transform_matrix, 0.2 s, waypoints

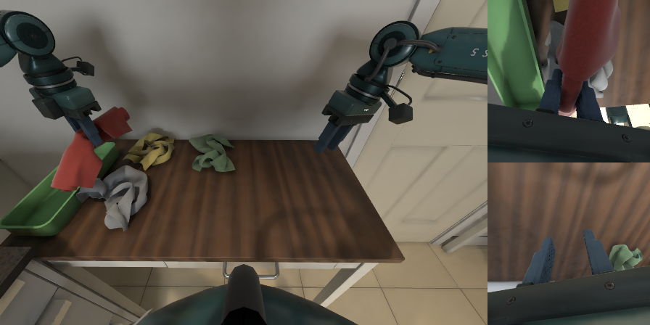R 471 -192 1009, -1 26 -96, -50 83 23, 39. L 488 360 1016, 1 0 -100, -34 -94 0, 18. Base. Head 0 42. Camera 113 0 1278, 74 0 -67, 0 -100 0
right matrix: -0.866 -0.500 -0.011 0.471 -0.485 0.834 0.263 -0.192 -0.122 0.233 -0.965 1.009; gripper: 0.039
left matrix: 0.941 -0.338 0.006 0.488 -0.338 -0.941 -0.004 0.360 0.007 0.002 -1.000 1.016; gripper: 0.018
base: 0.000 0.000 0.000
head: 0.000 0.732

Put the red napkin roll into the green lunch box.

left matrix: 0.975 -0.221 0.006 0.495 -0.221 -0.975 0.005 0.406 0.005 -0.007 -1.000 1.012; gripper: 0.013
